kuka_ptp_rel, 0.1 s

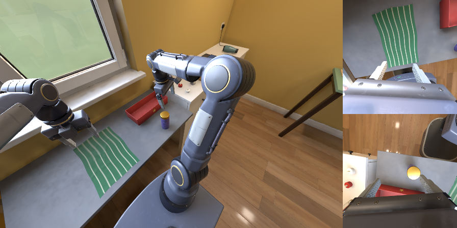R joints 16 4 2 93 -30 84 -23, 362 -413 210, -11 -15 -98, -26 96 -12, 110. L joints -39 29 -1 79 -15 85 24, 422 -1 238, 0 0 -100, -30 -95 0, 71. Torso joints 366. Base. Camera 24 -60 637, 44 -49 -75, -75 -66 0

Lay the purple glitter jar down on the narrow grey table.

R: PTP_REL {A1 -1.54, A2 0.41, A3 1.14, A4 1.57, A5 -2.04, A6 0.80, A7 0.23}
L: PTP_REL {A1 0.76, A2 -0.99, A3 0.71, A4 2.70, A5 -0.44, A6 -1.64, A7 -3.70}
L: GRIP(38.6)
